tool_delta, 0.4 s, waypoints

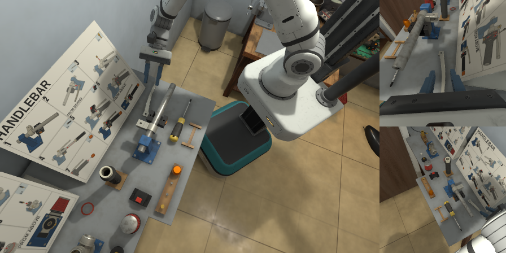R -59 678 461, -14 63 -76, -98 1 18, 34. Camera 745, 12 92 38, 99 -13 0

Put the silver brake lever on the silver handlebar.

R483499558499501499500
